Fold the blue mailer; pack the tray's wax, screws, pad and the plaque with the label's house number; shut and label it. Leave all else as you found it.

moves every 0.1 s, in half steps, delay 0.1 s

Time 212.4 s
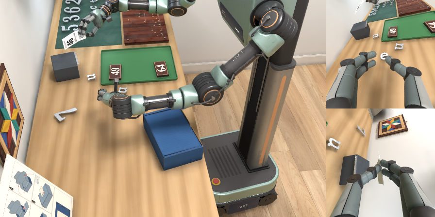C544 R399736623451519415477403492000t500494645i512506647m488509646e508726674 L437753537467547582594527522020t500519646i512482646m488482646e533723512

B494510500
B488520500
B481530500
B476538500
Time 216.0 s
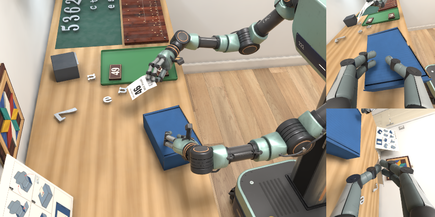C544 R482737540452521415473404492000t500493645i512505646m488508646e587738609 L503753480467547582594527521020t500519646i512482646m488482646e599724455

R567502411501498496500 L504496499
R565502410502498494500
R565502408500498494500
R561502415499498496500
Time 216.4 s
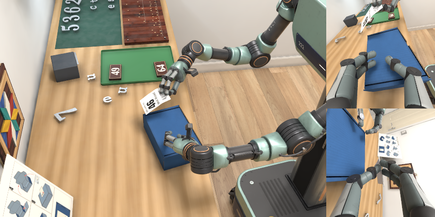C544 R496738521454523414469405491000t500493645i512505646m488508646e597745594 L503752480467547582594527521020t500519646i512482646m488482646e599724455

R545500436
R524498459 L502498501
R509498484
hold
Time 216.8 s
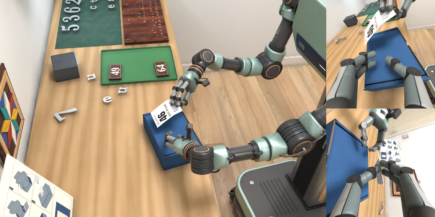C544 R505739507455524414467406491000t500493645i512505646m488508646e605747578 L503753480467547582594527521020t500519646i512482646m488482646e599724455

R501498502
hold
hold
R506514502497500497500
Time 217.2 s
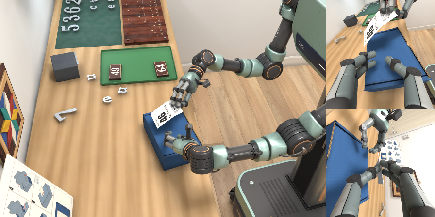C544 R505739507455524414467406491000t500493645i512505646m488508646e605747578 L503753480467547582594527521020t500519646i512482646m488482646e599724455

R510532503493500496500
R512542503492500498500
R510540503492500498500
R508536502
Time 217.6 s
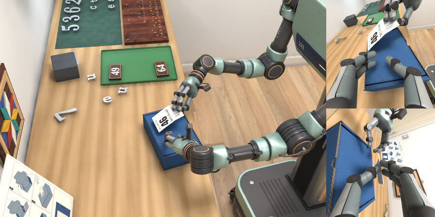C544 R507746507455521413465406496000t500493645i512505646m488508646e608748580 L503753480467547582594527521020t500519646i512482646m488482646e599724455

R504532501499500498500
R506526502503500488500t500505498i500493497m500497499
R506522502508500477500
R508518502513500470500
